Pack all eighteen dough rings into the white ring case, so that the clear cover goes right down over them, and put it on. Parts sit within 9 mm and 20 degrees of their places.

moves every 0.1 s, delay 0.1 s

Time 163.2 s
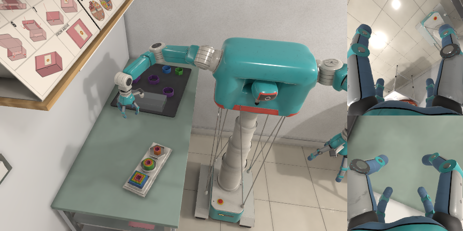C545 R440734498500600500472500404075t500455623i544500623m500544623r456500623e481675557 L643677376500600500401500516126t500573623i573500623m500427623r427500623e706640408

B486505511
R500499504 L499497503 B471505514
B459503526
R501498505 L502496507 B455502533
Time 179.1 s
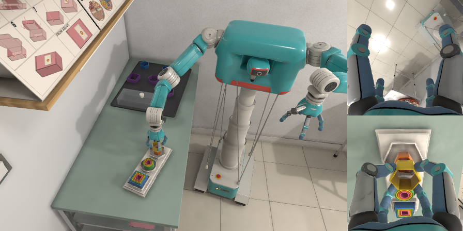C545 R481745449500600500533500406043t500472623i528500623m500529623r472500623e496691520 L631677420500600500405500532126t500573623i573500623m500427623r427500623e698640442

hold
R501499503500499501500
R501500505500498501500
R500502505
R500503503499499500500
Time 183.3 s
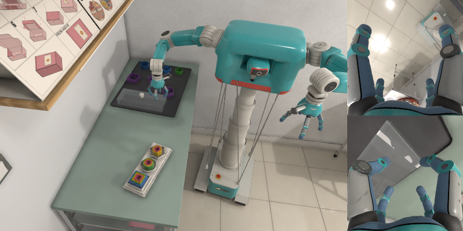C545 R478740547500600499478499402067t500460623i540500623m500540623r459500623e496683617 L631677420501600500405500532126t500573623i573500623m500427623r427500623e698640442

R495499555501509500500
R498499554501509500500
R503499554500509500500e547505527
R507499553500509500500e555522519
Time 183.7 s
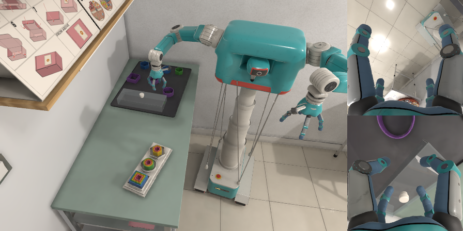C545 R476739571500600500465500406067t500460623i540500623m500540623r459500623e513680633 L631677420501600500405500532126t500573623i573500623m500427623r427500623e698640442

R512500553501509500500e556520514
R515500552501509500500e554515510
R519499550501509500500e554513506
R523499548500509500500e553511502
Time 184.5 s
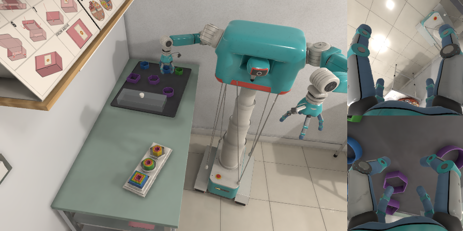C545 R492739615500600500440500420067t500460623i540500623m500540623r459500623e560692640 L631677420501600500405500532126t500573623i573500623m500427623r427500623e698640442

R531501544500509500500e540509484
R530502543501509500500e533510482
R527509538501508500500e526507485
R523515531500506499500e519508486
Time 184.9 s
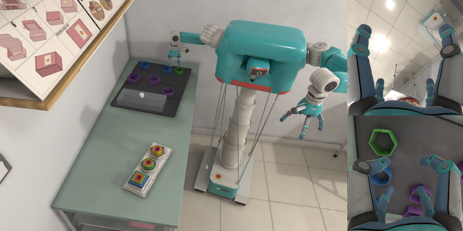C545 R506740635499600500430500429067t500460623i540500623m500540623r459500623e578696633 L631677420500600500405500532126t500573623i573500623m500427623r427500623e698640442

R514516521500504500500e509513486
R506515509e503512489
R502509502
hold
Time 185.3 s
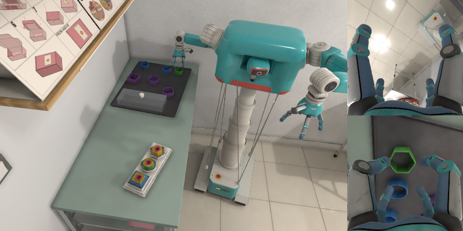C545 R513747644500600500426499433067t500460623i540500623m500540623r459500623e583700628 L631677420500600500405500532126t500573623i573500623m500427623r427500623e698640442

R500500500
hold
hold
hold
R499499499
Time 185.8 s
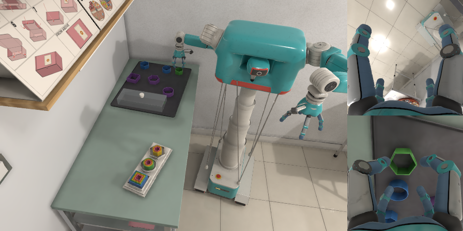C545 R513748644500600500426500433067t500460623i540500623m500540623r459500623e584700627 L631677420500600500405500532126t500573623i573500623m500427623r427500623e698640442

hold
hold
hold
R501504502500501500500
R502509503
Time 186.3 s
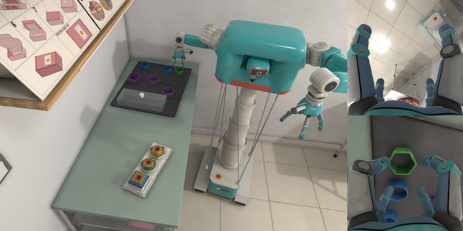C545 R512748644500600500426500433067t500460623i540500623m500540623r459500623e583700627 L631677420500600500405500532126t500573623i573500623m500427623r427500623e698640442

R503513503500501500500
R502517503
R501519503500501500500
R500518501
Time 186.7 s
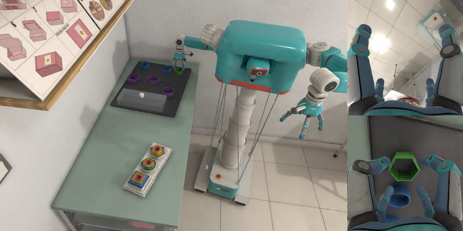C545 R513754645500600500425500434067t500460623i540500623m500540623r459500623e584702626 L631677420500600500405500532126t500573623i573500623m500427623r427500623e698640442

R500514500
R501509500
R500503500
R500500500
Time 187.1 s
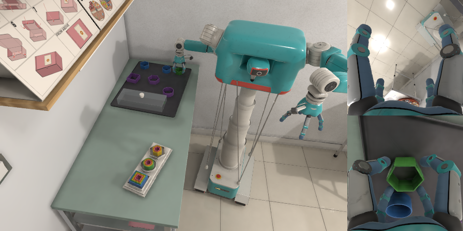C545 R513760645500600500424500435067t500460623i540500623m500540623r459500623e583704624 L631677420500600500405500532126t500573623i573500623m500427623r427500623e698640442

hold
hold
Rt500508500i492500500m500492500r508500500
Rt500502500i497500500m500497500r503500500
Rt500506499i491500499m500491499r509500499
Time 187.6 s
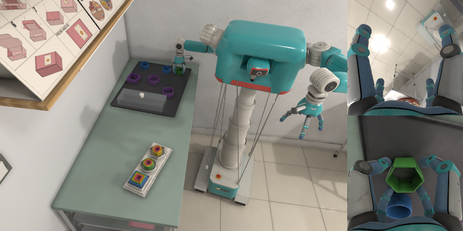C545 R513761645500600500424500435060t500463623i538500623m500537623r462500623e583704624 L631677420500600500405500532126t500573623i573500623m500427623r427500623e698640442

Rt500505500i495500500m500496500r505500500
Ri495500500m500496500
R500498500t500502500
R500491500t500506498i490500497m500490497r510500497
R500482501t500510496i484500495m500483495r516500495
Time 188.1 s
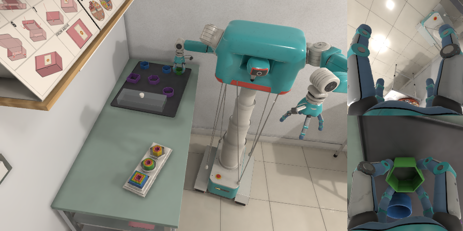C545 R513760645500600500424500435055t500465624i534500623m500534623r466500623e583704624 L631677420500600500405500532126t500573623i573500623m500427623r427500623e698640442

R500469501t500511497i483500495m500483495r517500495
R498460499t500511497e499489509
R491459488i484500495e493493510
R483465476500499499500e485497510
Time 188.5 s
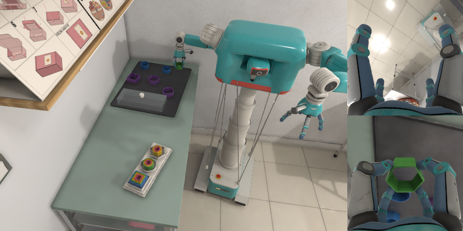C545 R513746644500600500424500435053t500466623i533500623m500533622r467500622e584700627 L631677420500600500405500532126t500573623i573500623m500427623r427500623e698640442

R476477466e477504508
R472490460500499500500e470511503
R470497457e466516499
R469498457499499500500e463509503
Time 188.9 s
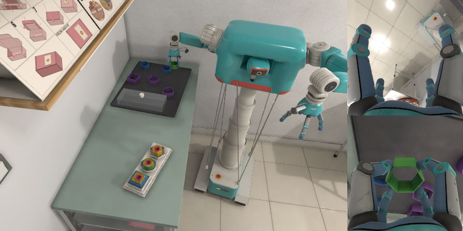C545 R502738629500600501425500434053t500466623i533500623m500533622r467500622e574702630 L631677420500600500405500532126t500573623i573500623m500427623r427500623e698640442

R469499457499498500500e461502507
R470499456e459497508
R472499455500499500500e457494507
R474499454e454490506
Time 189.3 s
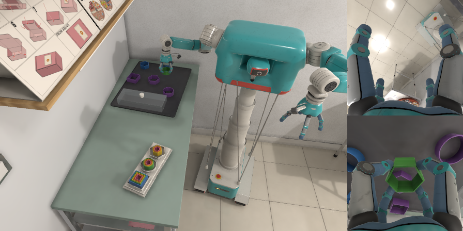C545 R488738609500600500426500432053t500466623i533500623m500533622r467500622e557703633 L631677420500600500405500532126t500573623i573500623m500427623r427500623e698640442

R477499453499499500500e454491502
R480499452e453489499
R485499450499499500500e452487496
R489499449500499500500e453488491
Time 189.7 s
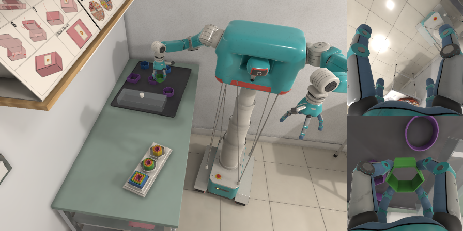C545 R479738588500600500427500431053t500466623i533500623m500533622r467500622e536699634 L631677420500600500405500532126t500573623i573500623m500427623r427500623e698640442

R493499448500499500500e454491485
R496498447499499500500e454488482
R501498447499499500500e454485479
R505499448500499500500e459494472
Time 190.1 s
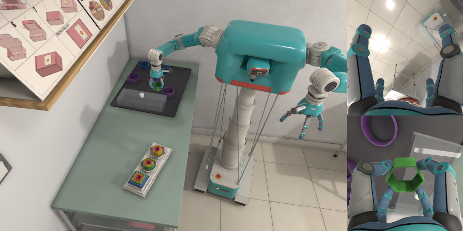C545 R476738564500600500428500430053t500466623i533500623m500533622r467500622e515694628 L631677420500600500405500532126t500573623i573500623m500427623r427500623e698640442

R507499448499498500500e463498467
R507499448e464496464
R508499448
R508498447500499500500
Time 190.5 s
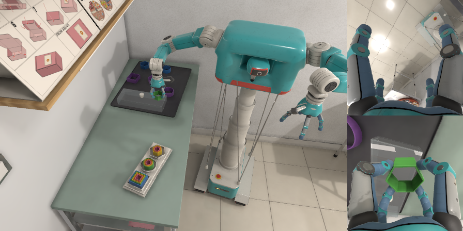C545 R479739541500600500430500429053t500466623i533500623m500533622r467500622e497691614 L631677420500600500405500532126t500573623i573500623m500427623r427500623e698640442

R507498448500498499500e473500452
R506498448e477499451
R505498448499499500500
R505499447499498500500e489505448
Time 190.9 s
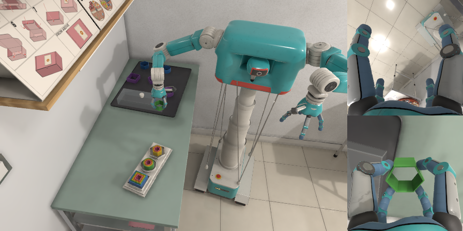C545 R482738518500600501431501428053t500466623i533500623m500533622r467500622e486692592 L631677420500600500405500532126t500573623i573500623m500427623r427500623e698640442

R504499447e490500447
R502498448
R501498448499499500500
R500498447
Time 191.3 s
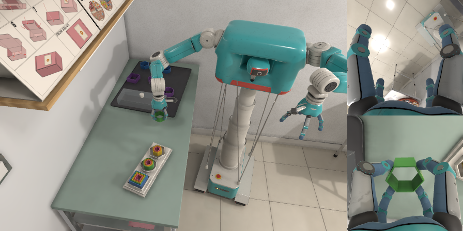C545 R483739494500600500432501427053t500466623i533500623m500533622r467500622e482694569 L631677420500600500405500532126t500573623i573500623m500427623r427500623e698640442

R499498448500499500500
R499498448500498500500
R498499447
R497501449499499501500
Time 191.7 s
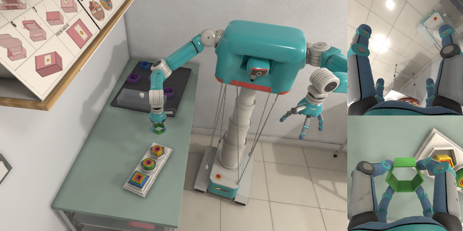C545 R482739471501600501433501425053t500466623i533500623m500533622r467500622e485695545 L631677420500600500405500532126t500573623i573500623m500427623r427500623e698640442

R497506454499499501500
R497511461
R498513475
R499512489
